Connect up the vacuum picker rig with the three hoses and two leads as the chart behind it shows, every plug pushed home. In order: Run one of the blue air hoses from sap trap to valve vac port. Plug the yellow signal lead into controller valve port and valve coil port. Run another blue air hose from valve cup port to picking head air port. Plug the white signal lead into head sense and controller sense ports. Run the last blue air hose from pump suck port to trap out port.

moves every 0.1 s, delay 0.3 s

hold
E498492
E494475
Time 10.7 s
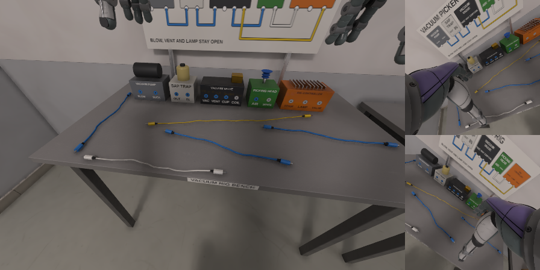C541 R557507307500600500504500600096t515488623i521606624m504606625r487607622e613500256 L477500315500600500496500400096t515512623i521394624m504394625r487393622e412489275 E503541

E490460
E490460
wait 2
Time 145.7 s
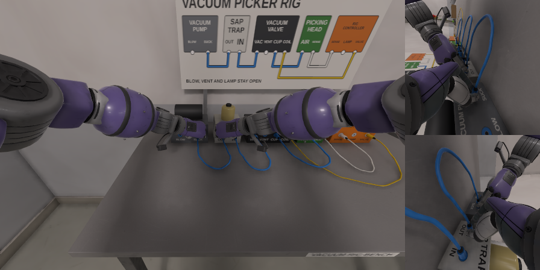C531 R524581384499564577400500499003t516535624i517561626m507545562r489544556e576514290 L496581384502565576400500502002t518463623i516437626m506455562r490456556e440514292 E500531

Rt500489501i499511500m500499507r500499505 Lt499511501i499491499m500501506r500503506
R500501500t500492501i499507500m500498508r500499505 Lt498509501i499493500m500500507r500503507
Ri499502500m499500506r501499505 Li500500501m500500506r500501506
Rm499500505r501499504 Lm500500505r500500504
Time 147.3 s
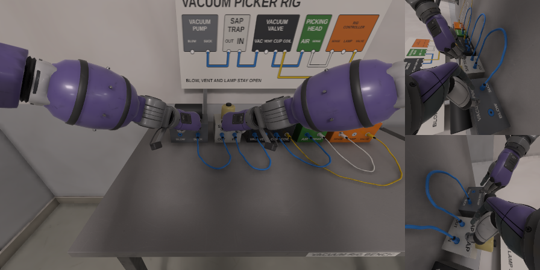C531 R530567373516565575402499521013t515527624i516567625m506543574r490540566e585500280 L488567373485565575402500480012t515473624i516435625m506457574r490459566e428500284 E500531

R525484471497509500500t501511498i501489497m500500498r500500498e532503473 L458485471497490499500t500502501i500497501m500500501r500500501e456513469
R524485472497507500500t500499500i499500500m500500501r499500500e535514473 L458486471497492499500t500496499i500503499m500500501r500500499e459517468
R525484472497507501500t500505499i500494499m500500499r500500499e535520473 L457485472497492499500t499504501i499496501r500500501e461522466
R521487476497506501500t499495502i499506502m500500502r500500501e528520477 L464487476498493499500i499497501e470522471
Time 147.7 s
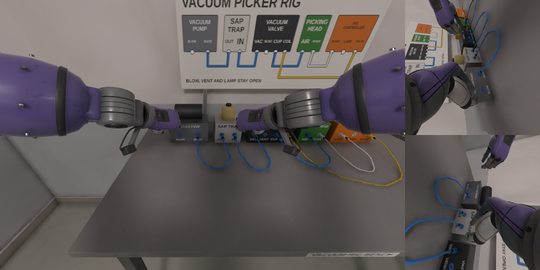C531 R542561359527567569408499538010t515529624i516564625m506543574r491540566e597495269 L471560359472567569407500462006t515469623i516438624m506457573r490460566e408502273 E500531

R514491484498504500500e517515485 L475491484498495500500e481516481
R508496492499503500500r500500501e509510493 L486496493e491510491
L494499498499499500500
L499500500500499500500
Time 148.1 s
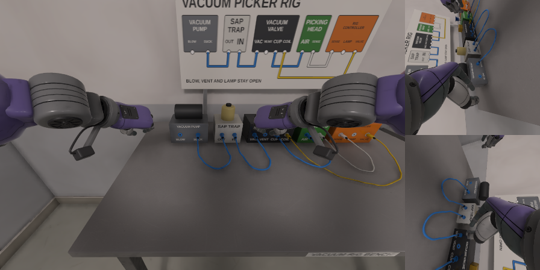C531 R553554346534570562412500548005t515532624i516560625m506543574r490540565e611502258 L452554346466570562413501451008t515470624i515437625m506457574r490460566e391510259 E500531

hold
hold
hold
hold
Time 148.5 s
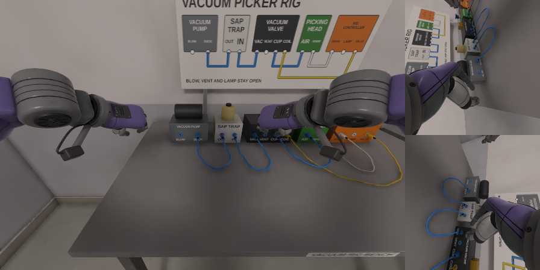C531 R554553345535571561413500550009t515530625i515563625m506543575r490540566e614505256 L450553344464571561414500450009t515471624i515436625m506457574r490460566e389513256 E500531

hold
hold
hold
hold
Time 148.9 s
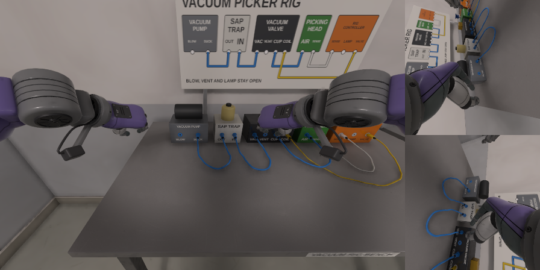C531 R554553345535571561413500550009t515530625i515563625m506543575r490540566e614505256 L450553344464571561414500449009t515471624i515436625m506457574r490460566e389513256 E500531

hold
hold
hold
hold
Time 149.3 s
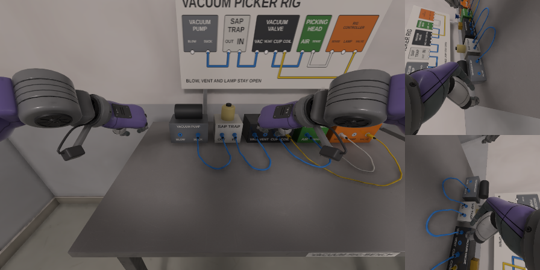C531 R554553345535571561413500550009t515530625i515563625m506543575r490540566e614505256 L450553344464571561414500449009t515471624i515436625m506457574r490460566e389513256 E500531

done
